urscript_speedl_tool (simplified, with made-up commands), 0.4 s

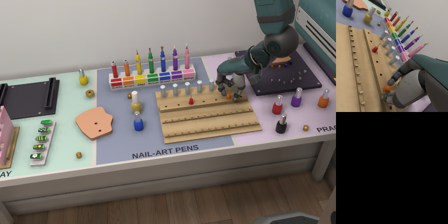R 143 640 751, 0 100 0, -75 0 66, 10, tips 15 29 124, 15 64 125, 6 43 74. Base. Camera 674, -3 68 73, 100 5 0

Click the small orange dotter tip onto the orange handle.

speedl(in_tool([0.000, 0.000, 0.000, 0.00, 0.00, 0.00]), a=5)
rq_move(253)
set_thumb([0.000, 0.006, 0.000])
set_index([0.000, -0.009, 0.000])
set_middle([0.000, 0.000, 0.000])
set_base([0.000, 0.000, 0.000])
